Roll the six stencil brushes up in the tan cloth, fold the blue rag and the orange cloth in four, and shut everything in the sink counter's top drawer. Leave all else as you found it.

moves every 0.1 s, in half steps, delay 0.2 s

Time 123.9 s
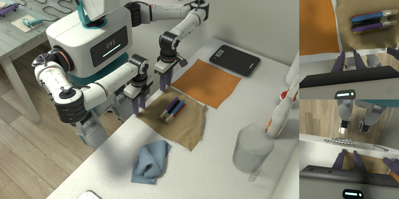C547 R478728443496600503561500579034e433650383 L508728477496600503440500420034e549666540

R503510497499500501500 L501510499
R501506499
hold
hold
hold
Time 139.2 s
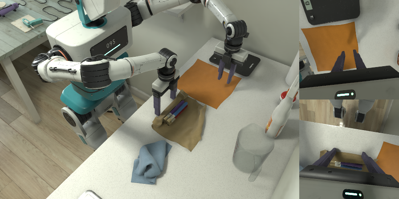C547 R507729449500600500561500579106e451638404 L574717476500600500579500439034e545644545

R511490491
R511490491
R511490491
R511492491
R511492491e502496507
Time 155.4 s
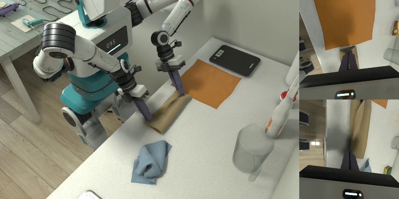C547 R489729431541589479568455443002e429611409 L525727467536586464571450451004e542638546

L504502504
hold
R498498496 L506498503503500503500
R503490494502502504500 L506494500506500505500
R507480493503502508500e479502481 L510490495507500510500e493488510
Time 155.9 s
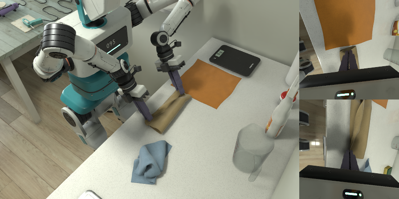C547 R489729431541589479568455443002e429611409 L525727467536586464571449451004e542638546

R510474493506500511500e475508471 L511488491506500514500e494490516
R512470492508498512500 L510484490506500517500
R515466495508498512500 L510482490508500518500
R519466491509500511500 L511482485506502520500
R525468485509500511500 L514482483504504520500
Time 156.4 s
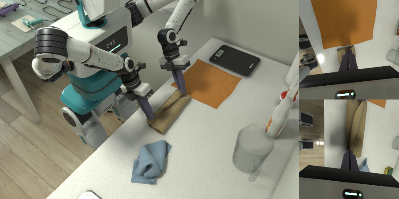C547 R491723429535592483571462441002e424612404 L527724465526591468575460448004e541636549

R532466480509498511500 L518484481502504518500
R537466475509498511500 L522484479499502518500
R541466470509500511500 L525484479499502518500
R541468470509500511500 L525484479499504518500
R540474469507498510500 L522490479498502517500
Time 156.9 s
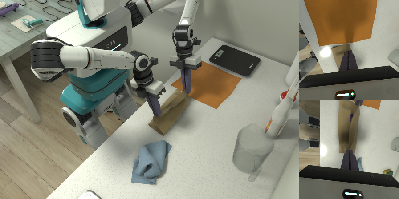C547 R499714425524597492576476439002e423617397 L532719460508595471580476444004e542638552

R540486469507498510500 L522494479495502517500
R540502469506500508500 L526502481495504517500
R543516469505500507500 L526510481495504517500
R543522469505498507500 L525514482494502516500
R541524467505500507500e544534508 L525514482492502514500
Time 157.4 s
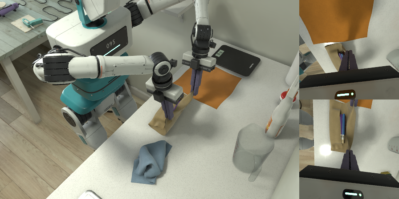C547 R510708416514599500578489438002e430625395 L538717455491595469581489442004e544644550

R539528470503500506500e540534510 L523514484492502514500
R534532475503500503500e536534509 L521516484493502513500
R529538478503500503500 L516520485492502512500
R522542479 L512522490492502509500
R518546484501500501500 L512522492492500509500
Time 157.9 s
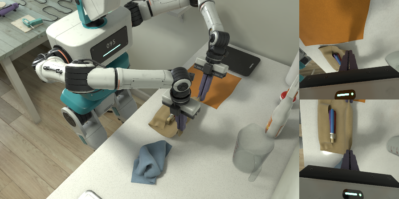C547 R521716408508600504579497438002e442635397 L545721450476590463580497441004e546651548

R519544485501500501500 L512520492492500509500
R518540487 L511518491493500507500
R512530490499500501500 L508516494495500506500
R507516493 L504508498
R503506497500500500500 L503502500499500501500
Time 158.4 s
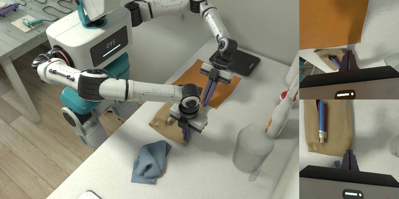C547 R526728403506600506579499439002e449646398 L548727447468585457580500440004e548658547

hold
hold
R499500499500500500526
hold
hold
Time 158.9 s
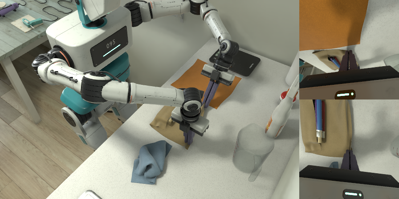C547 R527730403505600506579500439002e450648398 L549728447467583456580500440004e548660547

hold
hold
hold
hold
hold
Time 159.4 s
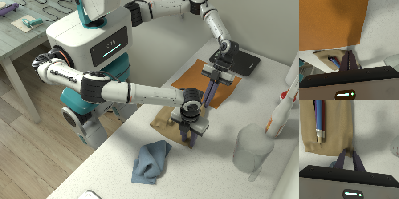C547 R527730402505600506579500439028e450648398 L549728447467583456580500440004e548660547

R500492500
R497482500499500501500
R492472503
R486466509499500501511
R477468519497500503500
R467476532496500504528
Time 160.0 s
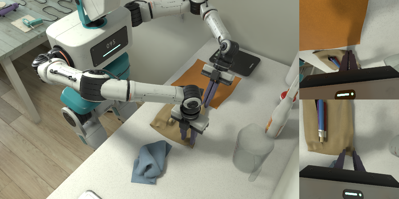C547 R526726403505600506579500439028e449646398 L549728447467583456580500440004e548660547

R458480543496500504500
R451484553496500504540e473454502
R450486557497500503528
R453488557497500503521
R464492559497500503500
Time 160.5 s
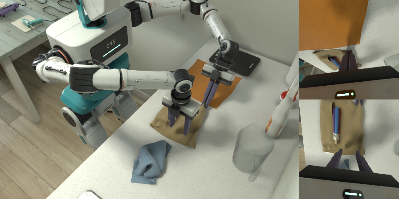C547 R517720413502600502579499439066e443635398 L549728447467583456580500440004e548660547

R478496559499500504514
R492502558
R502506559501500501514
R506506561
R509506558500500500506e524494536
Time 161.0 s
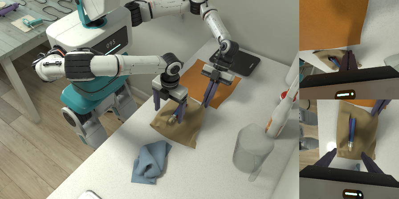C547 R509718429500600499579500438101e442628402 L549728447467583456580500440004e548660547

R507506545 Le500494497
R505504532
R503502517
hold
R500500500
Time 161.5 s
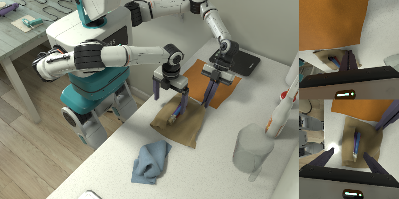C547 R510719442500600499579500438121e448627410 L549728447467583456580500440004e548659547

hold
R500500497500500500491
R502500483
R507498466501500499472
R511498447504500498500
R510498433506500497480
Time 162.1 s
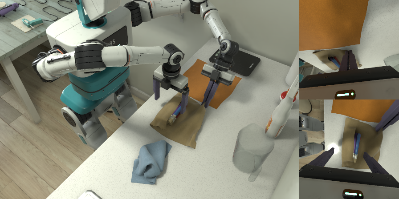C547 R511720442500600499579500438116e448627409 L549728447467583456580500440004e548659547

R512498429504500496500
R514496429503500497483
R517500431503500497500
R523508437503500497490
R529516445
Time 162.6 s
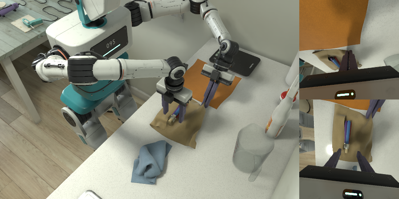C547 R514719424503600503579500438058e443632400 L549728447467583456580500440004e548659547

R537522455500500500491
R540526460
R538526462499500499495
R533522468
R523516478
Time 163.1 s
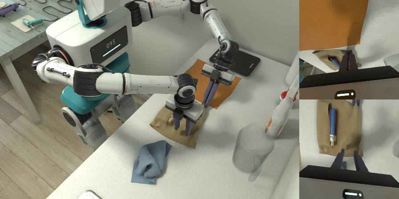C547 R522723409503600506579501438039e447641398 L549728447467583456580500440004e548659547

R512508490
hold
hold
R503500497
R505502491
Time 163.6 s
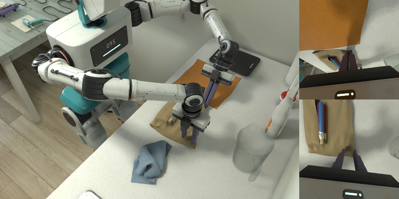C547 R528727404504600505579500439034e451647400 L549728447467583456580500440004e548659547

R508504488
R509506487501498499500
R508510488
R505516491
R503514497
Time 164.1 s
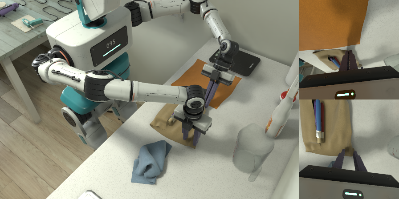C547 R529728402504600505579500439034e452649400 L549728447467583456580500440004e548659547

R501510499
hold
hold
R500502500
hold
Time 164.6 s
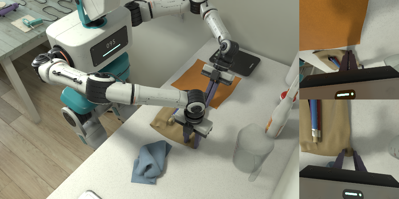C547 R530731401505600505579500439034e453651400 L549728447467583456580500440004e548659547

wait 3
R500502500
R500506500
R500508500
R500508500
R500510500
R500508500500500500495
R499508501
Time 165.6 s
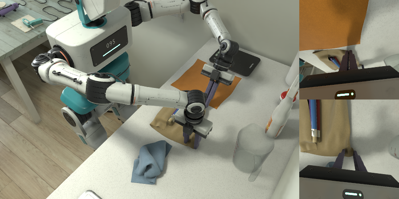C547 R530731401505600505579500439034e453651400 L549728447467583456580500440004e548659547

hold
hold
hold
hold
R500508500500500500497
hold
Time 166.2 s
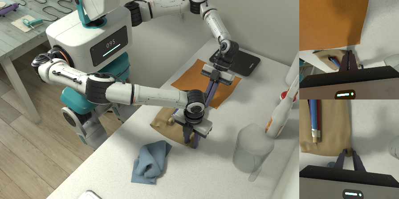C547 R530731401505600505579500439029e453651400 L549728447467583456580500440004e548659547

hold
hold
R499508501500500500496
hold
hold
hold
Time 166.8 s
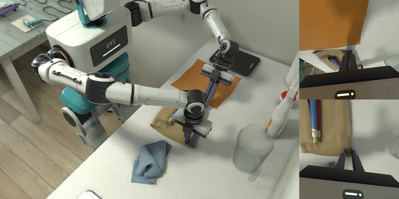C547 R530731401505600505579500439022e453651400 L549728447467583456580500440004e548659547

R499506501500500500496
hold
R500508500
hold
R499508501500498500497
hold
